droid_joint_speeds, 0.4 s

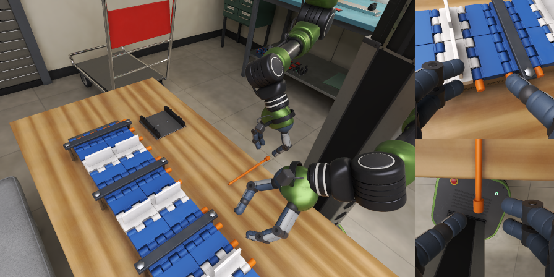R joints -30 -11 99 40 -84 95, 320 -2 49, 0 0 -100, 39 -92 0, 34, tips 0 -27 145, 12 25 147, -12 25 147. L joints 15 -13 100 59 -67 39, 535 220 125, 77 -3 -64, -4 -100 0, 40, tips 0 29 146, 12 -28 146, -12 -28 147. Torso joints 813. Base. Camera 742 414 581, -34 -65 -68, -91 40 7

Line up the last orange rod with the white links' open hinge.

[-0.04, 0.04, -0.21, 0.01, 0.16, -0.07, 0.82, 0.000, 0.015, -0.001, 0.000, -0.019, 0.000, 0.000, -0.016, 0.000, 0.00, 0.00, 0.00, 0.00, 0.00, 0.00, 0.68, 0.000, 0.000, 0.000, 0.000, 0.000, 0.000, 0.000, 0.000, 0.000, 0.000, 0.000, 0.000, 0.000]
